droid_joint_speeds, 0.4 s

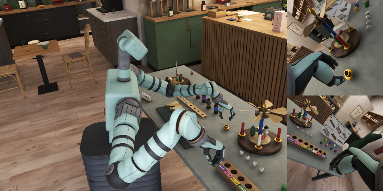R joints -20 75 67 110 125 -115 45, 320 -546 310, 0 1 -100, 100 -8 0, 0, tips 12 36 104, 18 44 105, 3 41 105. L joints 58 23 -35 85 60 -91 52, 597 40 82, -1 1 -100, -91 41 1, 33, tips 13 -17 104, 18 -63 106, 3 -62 105. Torso joints 228. Base. Camera 86 -1211 928, 4 89 -45, 99 -9 -10

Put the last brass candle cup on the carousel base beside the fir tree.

[0.00, 0.00, 0.00, 0.00, 0.00, 0.00, 0.00, 1.00, 0.000, 0.000, 0.000, 0.000, 0.000, 0.000, 0.000, 0.000, 0.000, 0.00, -0.05, -0.03, -0.09, -0.08, 0.09, -0.04, 0.58, 0.000, 0.000, 0.000, 0.000, 0.000, 0.000, 0.000, 0.000, 0.000, 0.000, 0.000, 0.000, 0.000]
